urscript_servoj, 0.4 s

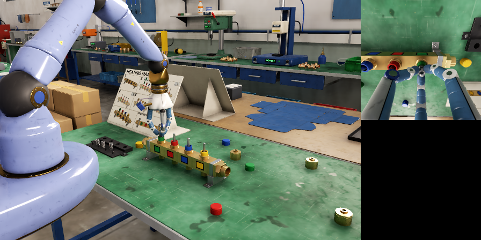R joints -19 42 -14 97 13 43 -61, 545 74 113, 0 -1 -100, 51 86 -1, 10, tips 0 -12 146, 14 7 146, -9 6 146. Torso joints 590. Base. Camera -203 -758 506, 68 67 -30, 69 -72 -3
servoj([-0.3304, 0.7282, -0.2401, 1.6940, 0.2232, 0.7519, -1.0565])
rq_move(237)
set_thumb([0.000, -0.012, 0.146])
set_index([0.014, 0.007, 0.146])
set_middle([-0.009, 0.006, 0.146])
set_torso([0.590])
set_base([0.000, 0.000, 0.0000])

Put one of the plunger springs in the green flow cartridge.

servoj([-0.3279, 0.7384, -0.2366, 1.6936, 0.2252, 0.7418, -1.0577])
rq_move(255)
set_thumb([0.001, -0.003, 0.141])
set_index([-0.001, -0.001, 0.138])
set_middle([0.001, 0.001, 0.140])
set_base([0.000, 0.000, 0.0001])
